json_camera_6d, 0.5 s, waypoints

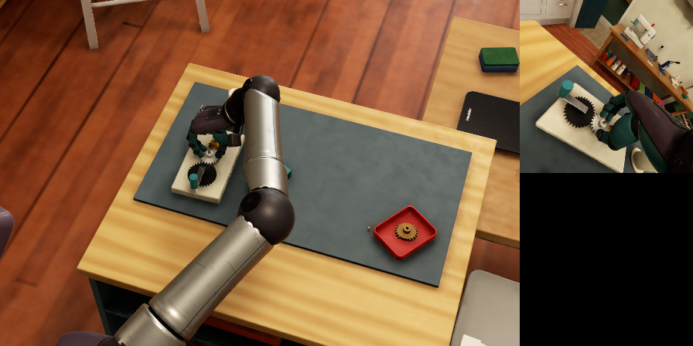R -111 -48 1918, 0 60 80, -96 -21 16, 22, tips 15 27 124, 24 65 125, 6 65 125, -10 41 59, -22 41 53. Base. Camera 1555, 0 -60 -80
{"arm": {"position": [-0.111, -0.048, 1.918], "rotation": [-0.267, 0.772, -0.578, -0.964, -0.213, 0.161], "gripper": 0.022, "thumb": [0.015, 0.027, 0.124], "index": [0.024, 0.065, 0.125], "middle": [0.006, 0.065, 0.125], "ring": [-0.010, 0.041, 0.059], "little": [-0.022, 0.041, 0.053]}, "base": [0.000, 0.000, 0.000]}

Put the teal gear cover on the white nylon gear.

{"arm": {"position": [-0.099, -0.065, 1.887], "rotation": [-0.309, 0.761, -0.571, -0.951, -0.246, 0.186], "gripper": 0.061, "thumb": [0.015, 0.005, 0.124], "index": [0.023, 0.089, 0.125], "middle": [0.006, 0.089, 0.125], "ring": [-0.010, 0.041, 0.065], "little": [-0.022, 0.040, 0.057]}, "base": [0.000, 0.000, 0.000]}
